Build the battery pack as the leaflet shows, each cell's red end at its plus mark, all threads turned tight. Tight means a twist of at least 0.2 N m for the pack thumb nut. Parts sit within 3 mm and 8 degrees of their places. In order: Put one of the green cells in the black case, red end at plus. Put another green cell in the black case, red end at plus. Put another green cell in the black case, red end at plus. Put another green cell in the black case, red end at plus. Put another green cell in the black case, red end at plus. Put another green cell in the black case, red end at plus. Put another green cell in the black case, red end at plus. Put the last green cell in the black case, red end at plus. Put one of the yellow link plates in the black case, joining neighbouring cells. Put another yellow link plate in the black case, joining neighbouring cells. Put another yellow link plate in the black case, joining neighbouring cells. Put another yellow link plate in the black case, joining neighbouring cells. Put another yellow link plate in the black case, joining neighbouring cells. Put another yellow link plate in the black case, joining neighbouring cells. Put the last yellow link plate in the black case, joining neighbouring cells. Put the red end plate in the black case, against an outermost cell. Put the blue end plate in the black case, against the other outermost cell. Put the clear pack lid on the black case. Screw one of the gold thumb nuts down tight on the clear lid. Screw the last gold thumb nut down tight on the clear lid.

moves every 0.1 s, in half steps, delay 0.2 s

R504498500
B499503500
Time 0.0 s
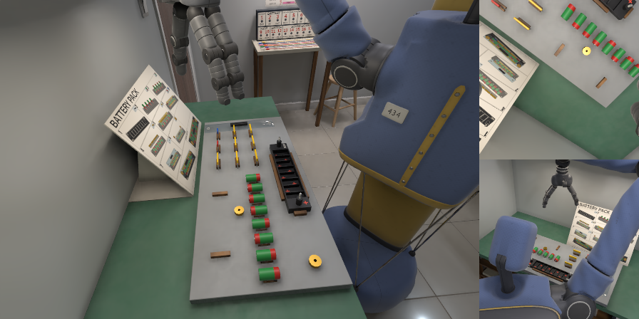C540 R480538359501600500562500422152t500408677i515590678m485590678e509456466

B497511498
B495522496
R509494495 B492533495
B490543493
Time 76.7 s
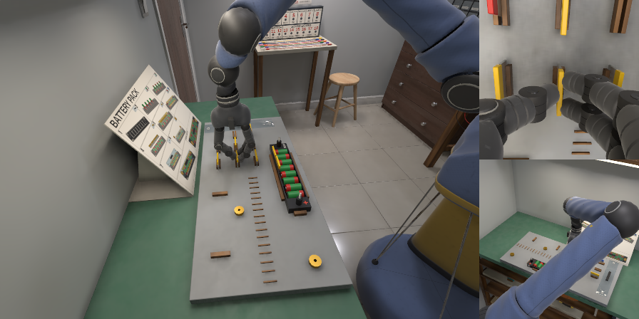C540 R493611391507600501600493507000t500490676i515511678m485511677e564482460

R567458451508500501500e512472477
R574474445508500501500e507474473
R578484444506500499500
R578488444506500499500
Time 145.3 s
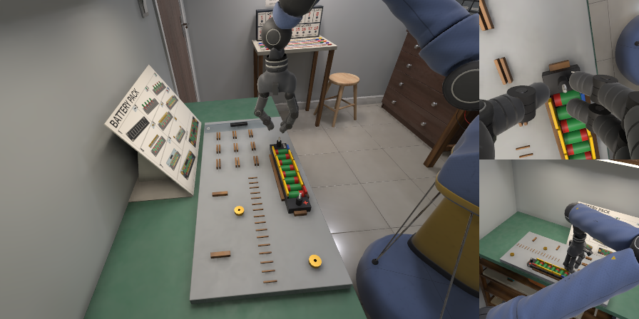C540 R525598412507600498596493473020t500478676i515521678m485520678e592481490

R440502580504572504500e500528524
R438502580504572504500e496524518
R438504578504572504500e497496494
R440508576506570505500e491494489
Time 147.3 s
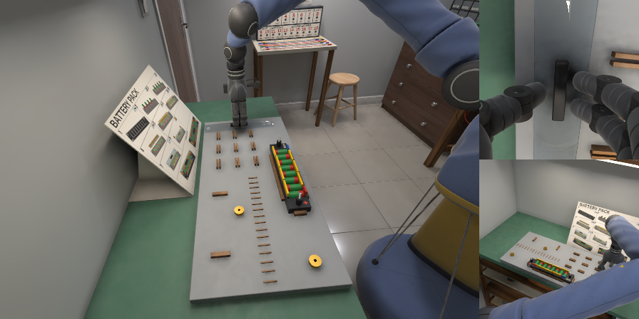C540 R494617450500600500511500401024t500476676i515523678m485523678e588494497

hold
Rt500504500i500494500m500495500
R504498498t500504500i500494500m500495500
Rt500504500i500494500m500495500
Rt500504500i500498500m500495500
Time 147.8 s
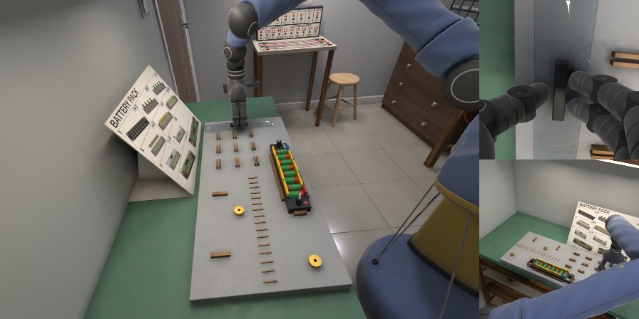C540 R494617450500600500511500401016t500480676i515519678m485519678e588494497

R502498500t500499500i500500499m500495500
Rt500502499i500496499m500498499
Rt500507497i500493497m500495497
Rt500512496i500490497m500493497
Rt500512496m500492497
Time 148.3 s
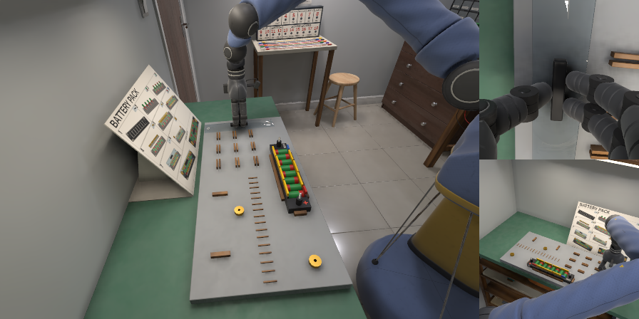C540 R494617449500600500511500401011t500481677i515516678m485515679e588494497

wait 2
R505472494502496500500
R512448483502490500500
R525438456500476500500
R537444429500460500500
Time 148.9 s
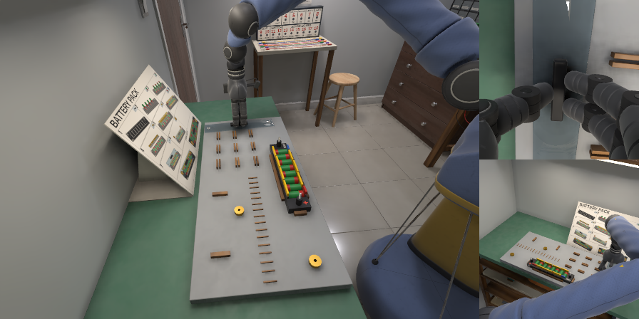C540 R494614449500600500513500401009t500483676i515514678m485515678e589491496

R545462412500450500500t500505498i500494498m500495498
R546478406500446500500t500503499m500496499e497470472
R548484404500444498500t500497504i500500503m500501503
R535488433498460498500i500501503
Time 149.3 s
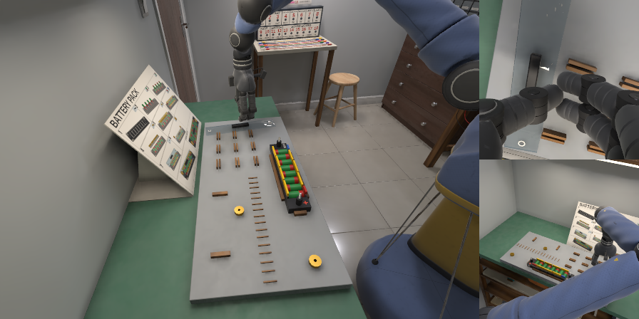C540 R501604436499600501537501407000t500493673i515507676m485508675e591484492

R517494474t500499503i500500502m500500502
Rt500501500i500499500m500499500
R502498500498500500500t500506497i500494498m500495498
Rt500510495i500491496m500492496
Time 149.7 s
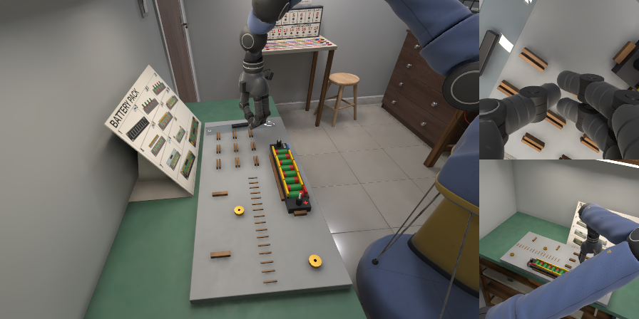C540 R508602423500600501562501421000t500490677i515507678m485508678e591479487

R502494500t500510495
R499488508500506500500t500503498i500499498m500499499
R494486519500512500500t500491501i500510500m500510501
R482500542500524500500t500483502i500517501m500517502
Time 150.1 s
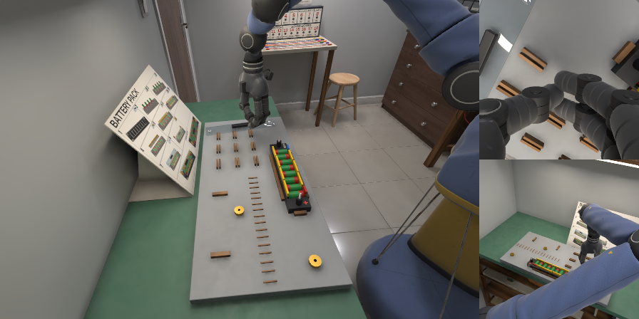C540 R507602423500600500561500421000t500493675i515504677m485505676e591480488

R469520567500538500500t500483502i500517502m500516502
R462532581500546500500
R462534581500546502500i500505500
R469526567502540502500
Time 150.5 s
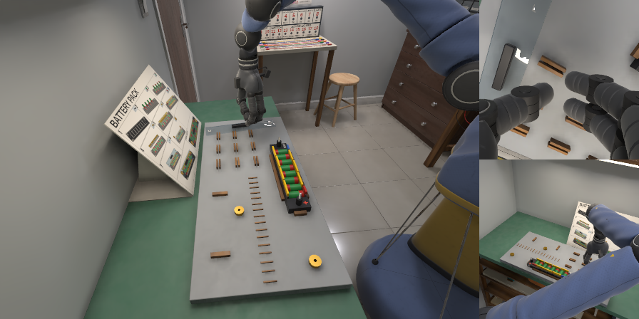C540 R503603432500600500547500412016t500480676i515518678m485519678e591483491

R479518548502530502500
R491506525
R499500506502504500500
R502496498
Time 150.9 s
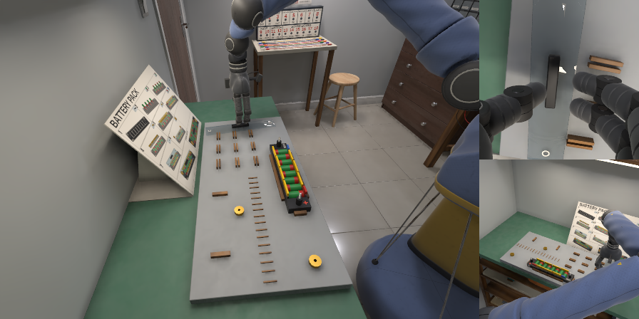C540 R496610446500600499519499402024t500475677i515523678m485523679e590490496

hold
hold
hold
R502510500
R502524500
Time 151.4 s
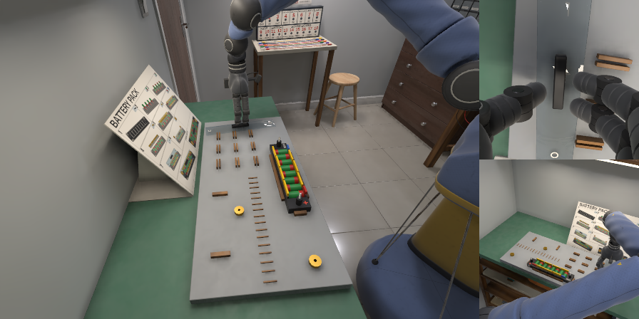C540 R495610447500600500517500401024t500475677i515523678m485523679e590491496

R504530500
R504522500
R504510498
hold
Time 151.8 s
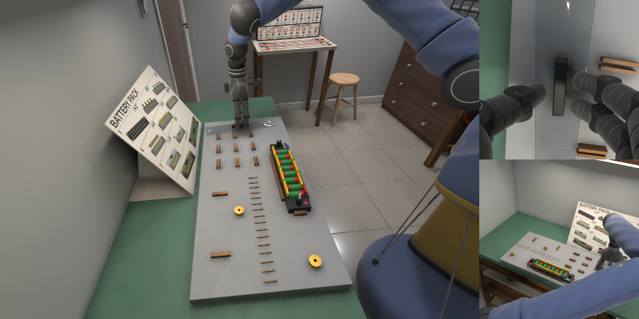C540 R496616447500600500517500402024t500475677i515523678m485523679e588494497

Rm500501500
hold
Rt500504500i500496500m500496500
R502498500t500505500m500495500
Ri500496500
Rt500505500i500496500m500495500
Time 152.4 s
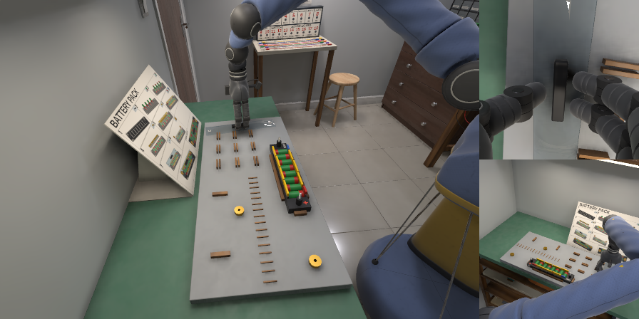C540 R496617447500600500517500402023t500476677i515522678m485522678e588494497

Rt500505500i500496500m500495500
Rt500505500i500496500m500499500
Rt500505500i500495500m500501500
R502498500t500502499i500499499m500497499
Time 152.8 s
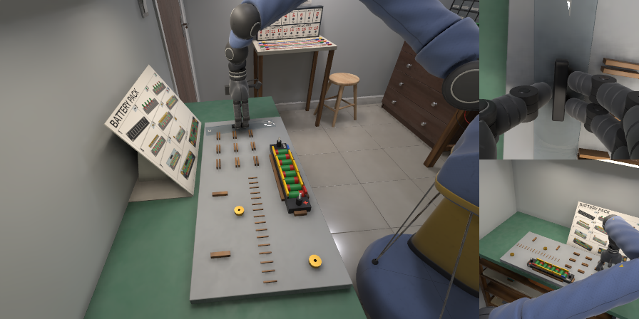C540 R496617447500600500517500402012t500482677i515518678m485517678e588494497

Rt500506497i500495498m500493498
Rt500510495i500492496m500489496
Rt500511495i500491496
Ri500491497
hold
Rm500490497
Ri500492497
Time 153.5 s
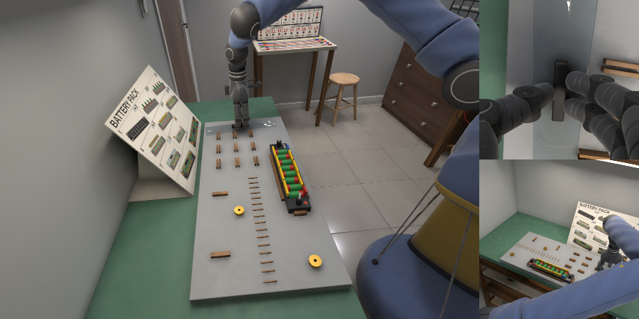C540 R496617447500600500517500402009t500484676i515516678m485516678e588494497

hold
R502492498
R502486498
R504478498e503490494
R504474500
R502470500
R502472500
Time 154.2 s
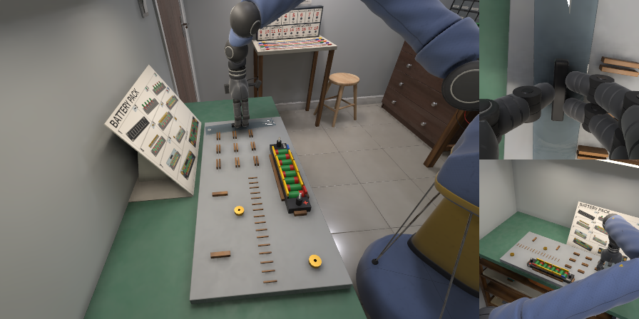C540 R496615447500600500517500402009t500484676i515516678m485515678e589493496

R502482498
hold
hold
hold
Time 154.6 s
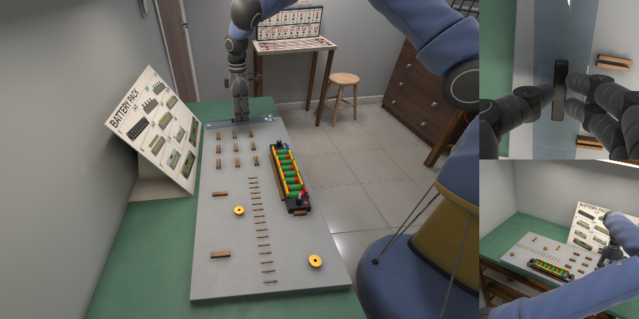C540 R496610447500600500517500402009t500484676i515516678m485515678e590490495

R507470495500496502500
R509448487500492502500
R519450468500482500500
R527470450500472500500
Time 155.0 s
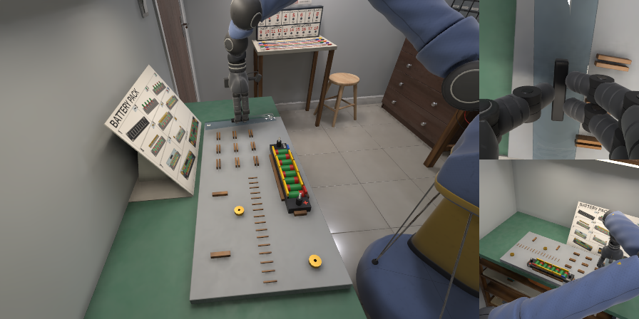C540 R496607446500600500519500402009t500484676i515516678m485515678e592487495

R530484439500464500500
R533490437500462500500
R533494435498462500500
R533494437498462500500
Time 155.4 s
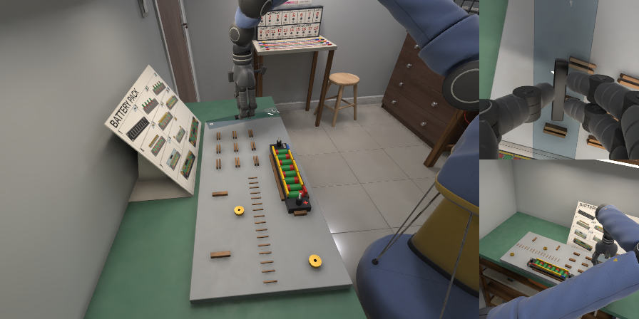C540 R500601437499600500537500407009t500484676i515516678m485515678e593483492

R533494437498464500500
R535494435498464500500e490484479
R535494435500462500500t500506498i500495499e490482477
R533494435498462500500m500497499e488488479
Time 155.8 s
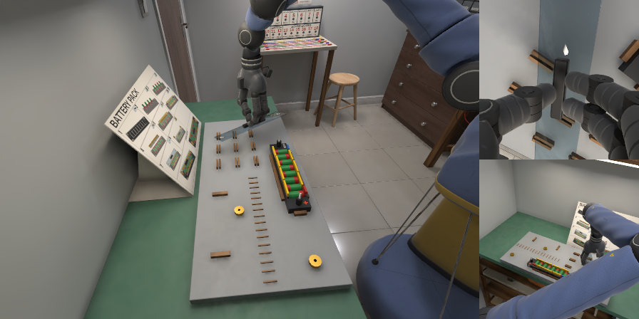C540 R508601422499600499564500423000t500492673i515510675m485508676e592479487

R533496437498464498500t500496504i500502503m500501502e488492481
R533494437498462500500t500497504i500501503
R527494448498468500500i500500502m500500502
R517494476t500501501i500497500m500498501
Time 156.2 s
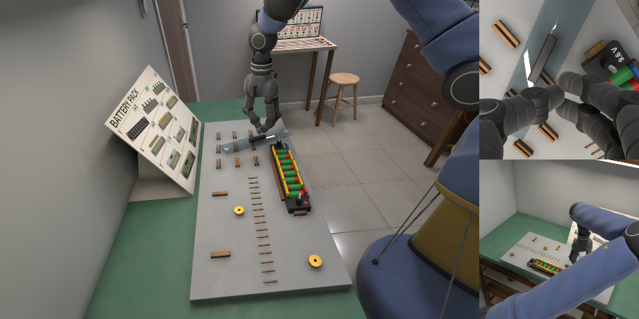C540 R514600410500600499581500441000t500493673i515509676m485507676e590475483

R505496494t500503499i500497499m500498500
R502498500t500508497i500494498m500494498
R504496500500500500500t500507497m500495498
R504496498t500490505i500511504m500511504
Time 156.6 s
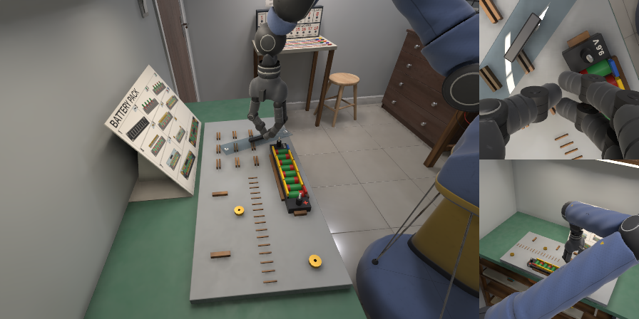C540 R517600403500600499588500453000t500492676i515508678m485507678e589474480

Rt500464511i500539509m500539509
Rt500436508i500569505m500566505
Rt500432499i500568498m500570497
Rt500455494i500541495m500549493
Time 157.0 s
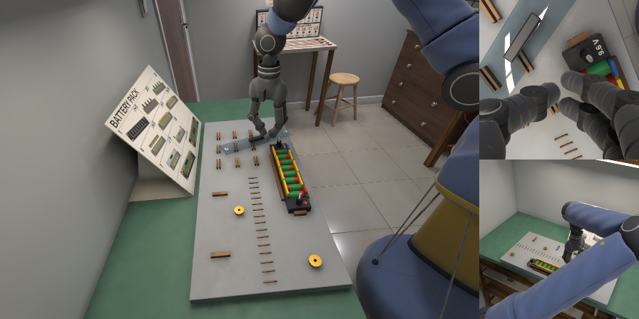C540 R517600403500600499588500453031t500474684i515528684m485527685e589474480

Rt500473493i500526493m500527493
Rt500485494m500511496
hold
R502496500t500501497i500497498m500496499
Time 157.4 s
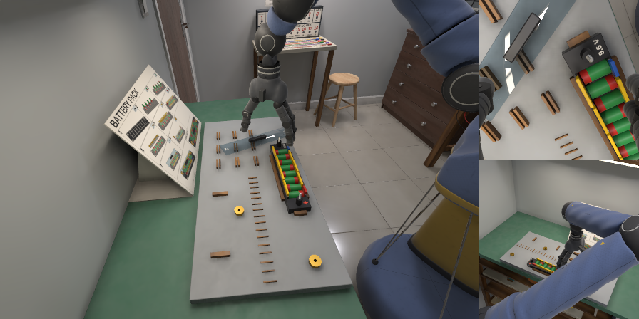C540 R517600403500600499588500453144t500417680i515582681m485586680e589474480

R502496502500502500500t500511499i500489499m500488500
R502496504500504502500t500513500m500488500
R501498506500508502500t500511500i500489500m500489500
R499498508500510500500t500507500i500488500m500489500
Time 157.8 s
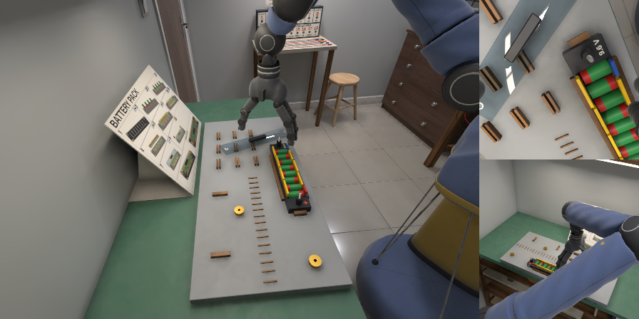C540 R517600403500600499588500453147t500414677i515584679m485584678e589474480

R499498510500510500500t500506500i500488500m500489500
R499498512500512502500t500505500i500489500m500489500
R499496514500514502500t500506500i500488500m500489500
R497496514498514502500t500507500i500488500m500489500
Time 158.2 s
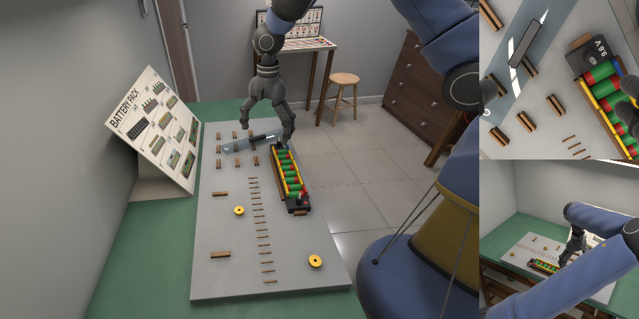C540 R516600406499600499584500446118t500427677i515568678m485568678e590475482

R496496516498516502500t500508500i500488500m500489500
R496498518500518502500t500509500i500488500m500489500
R496498518500520502500t500509500i500488497m500489498
R496498518500520502500t500509500i500488492m500488493
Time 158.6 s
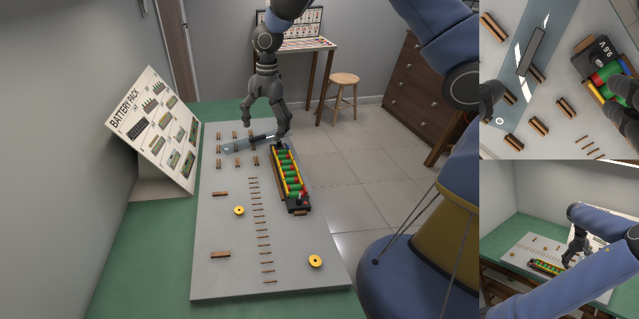C540 R515600409498600498578500438100t500434677i515556678m485557678e591477485

R498496518500520502500t500509500i500488486m500488488
R498498518500518502500t500509500i500488485m500487484
R496498518500518502500t500510495i500490489m500489488
R496498518500518502500t500512490i500490495m500490493
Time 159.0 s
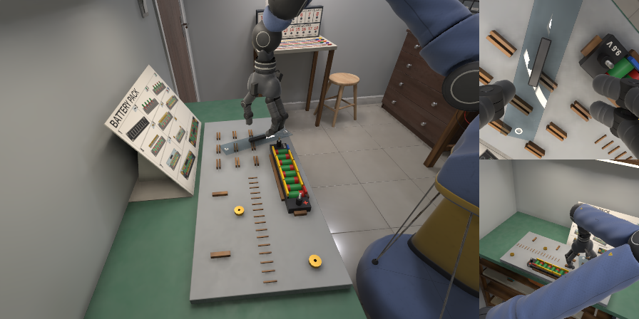C540 R514600413496600498567501426070t500446677i515538668m485539669e593480489

R496500516500516502500t500512485i500491499m500491498
R499502514500514502500t500512486i500488500m500487500
R499504512500514502500t500510491i500490500m500489500
R499506512500512502500t500508496i500495500m500495500
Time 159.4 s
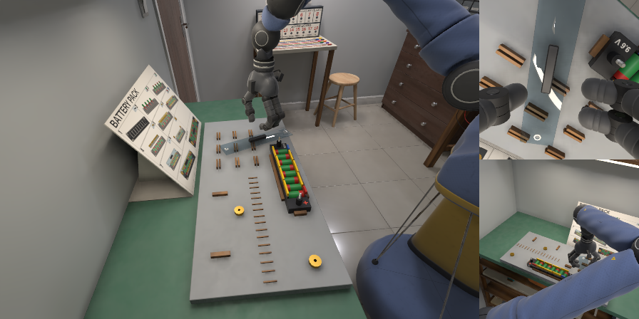C540 R513601416495600498558501419046t500459668i515528660m485528660e594481491

R499510510500510502500t500506499i500497500m500497500
R499514506500508502500t500505500i500498500
R500516504500506500500t500507500
R502516502t500507500
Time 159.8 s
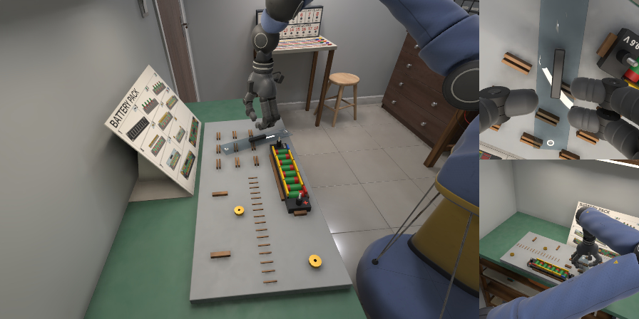C540 R512603419494600498550501413025t500471659i515519660m485519660e594485494

R502516500t500506500
R502514500t500505500
R502512500t500501499i500499499m500498499
R504510498t500501500i500501500m500499500
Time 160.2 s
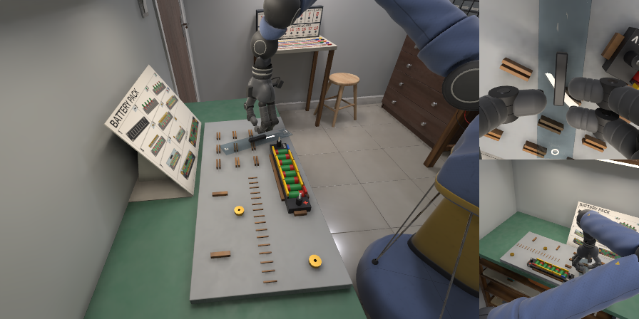C540 R511607420494600498548501412017t500478659i515517660m485518660e592486494

R504508498t500501500i500501500
R502506498i500501500
R502502500
R502500500
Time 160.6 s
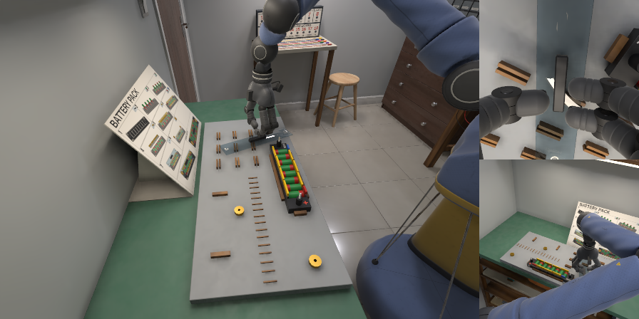C540 R512610420494600498548501412015t500480659i515518660m485517660e591488495

hold
hold
R502508498502500502500
R502520496
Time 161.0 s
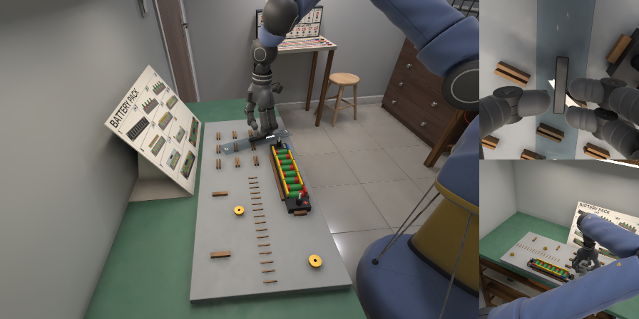C540 R511611420494600498548501412014t500481659i515518660m485517660e591488495

R504524496502500500500
R502520498502500500500
R502510498
hold
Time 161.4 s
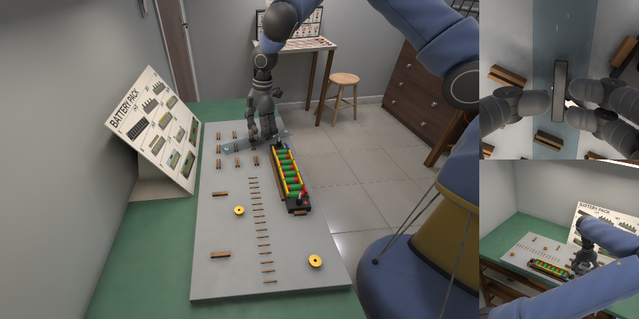C540 R511616419493600499548503412014t500481659i515518660m485517660e588490494

hold
Rt500504500i500496500m500495500
R502498500t500505500i500495500
Rt500505500m500495500
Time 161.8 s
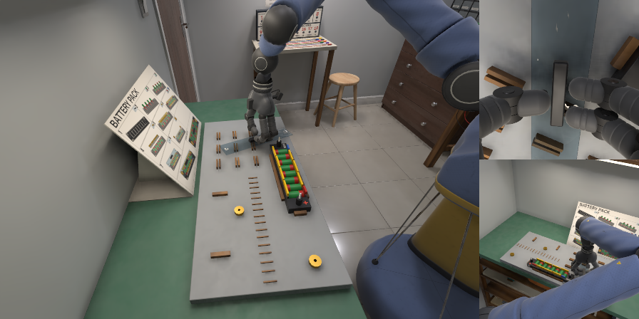C540 R511616419493600499548503412014t500481659i515518660m485517660e588490494

Rt500504500i500495500m500494500
Rt500499499i500499500m500499499
Rt500503497i500498498m500497497
Rt500507495i500496497m500494496
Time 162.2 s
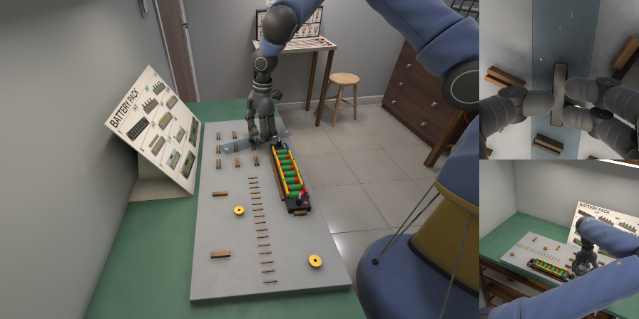C540 R511616419493600499548503412006t500484660i515513660m485513661e588491494

Rt500510494i500493496m500492496
hold
hold
R502492498t500510494
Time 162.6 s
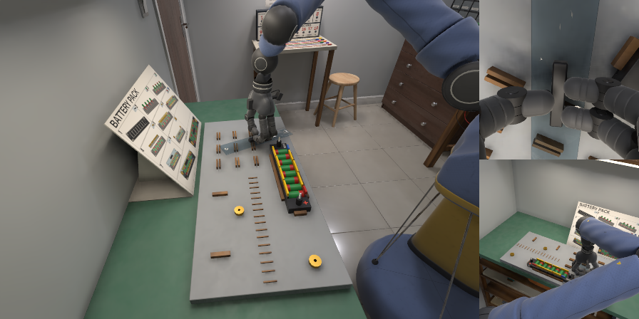C540 R511617419493600499548503412006t500484659i515513660m485513660e588491494

R502484498e502492496
R502476500502500498500
R502470498505500494500
R502468498505500494500
R502470498505500494500
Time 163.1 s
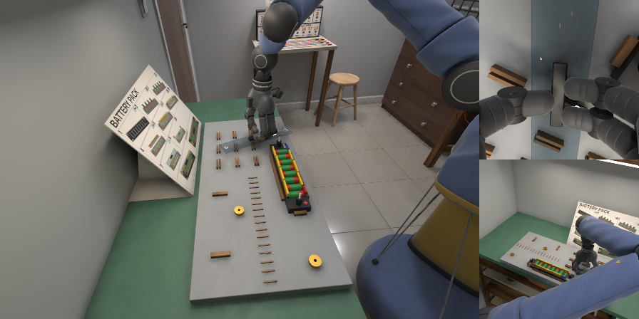C540 R511614419494600500548503412006t500484659i515513660m485513661e588487491

R502480498
R502490498502500498500
hold
hold
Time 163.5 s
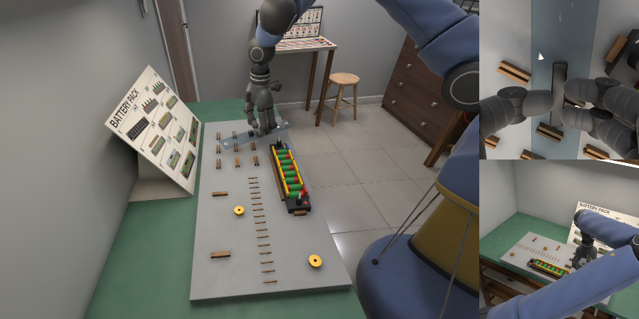C540 R511609419497600503548504412006t500484659i515513660m485513661e588483488

R504476496500498500500
R507456491500494500500
R513460475500484500500
R520478462500474500500
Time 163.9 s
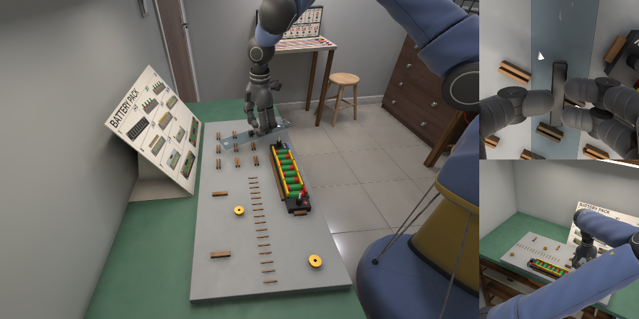C540 R511606419498600503549504413006t500484659i515513660m485513661e589481487

R523492456500468500500
R523496452500464500500
R525496450500464500500
R523496450500464500500
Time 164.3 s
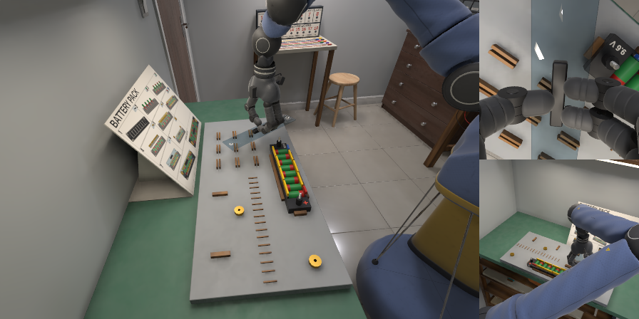C540 R515602412497600503563504422006t500484659i515513660m485513661e589478484

R525496452498464500500
R525496450498464500500
R525496452498464500500
R523496450500464500500
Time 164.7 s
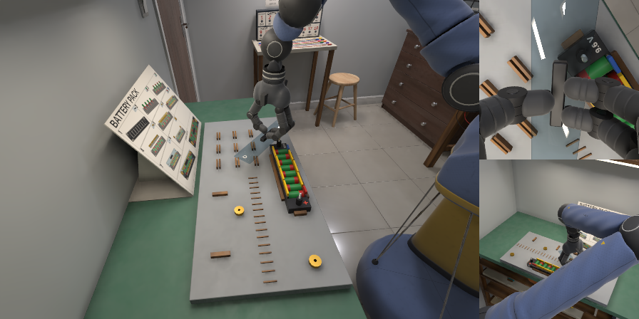C540 R519602402496600502582504442006t500484659i515513660m485513661e587475479

R523496450500464500500
R525496450500464500500
R525496452498464500500
R525496452498464500500
